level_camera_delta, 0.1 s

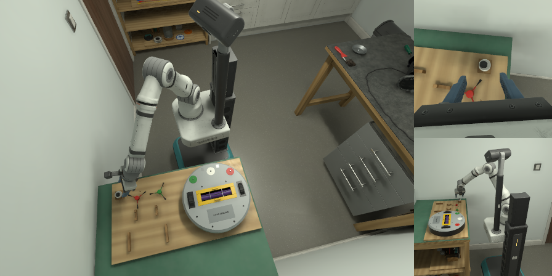R -409 951 256, -49 84 -21, -40 -1 91, 64. Base. Camera 1930, -1 88 48, 100 1 0

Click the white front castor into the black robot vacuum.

R489501500500500500500
